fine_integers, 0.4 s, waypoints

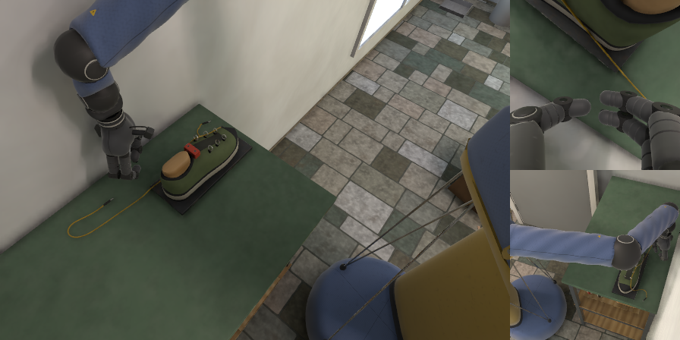R 896 -248 59, 0 1 -100, 5 100 1, 11, tips 0 -17 158, 15 16 160, -15 16 160. Base. Camera 585 218 792, -2 -54 -84, -100 -4 5
89561,-24762,5852,-711,-31395,-141,1086,0,-1749,15816,1517,1571,15974,-1517,1602,16026,0,0,0

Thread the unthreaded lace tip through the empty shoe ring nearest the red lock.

96651,-15044,3699,1153,-31413,-45,1038,0,-1740,15816,1517,1564,15965,-1517,1620,15982,5,0,2
